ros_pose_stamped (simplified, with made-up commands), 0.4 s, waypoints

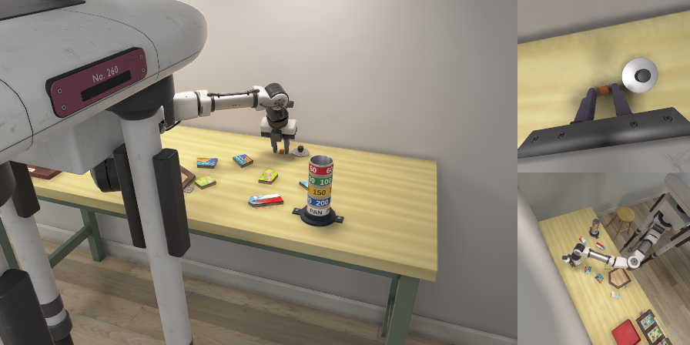R 913 -93 19, 33 2 -94, 9 -100 1, 29. Base. Camera -331 -491 663, 81 31 -49, 35 -94 -1
pose: {position: {x: 0.9126, y: -0.0928, z: 0.0186}, orientation: {x: -0.985, y: -0.043, z: -0.169, w: 0.002}}
gripper: {position: 0.0290}
base: {forward: 0.0000, left: 0.0000, turn_left: 0.000}

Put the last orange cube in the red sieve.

pose: {position: {x: 0.9126, y: -0.0929, z: 0.0187}, orientation: {x: -0.985, y: -0.043, z: -0.169, w: 0.002}}
gripper: {position: 0.0080}
base: {forward: -0.0001, left: 0.0000, turn_left: 0.000}
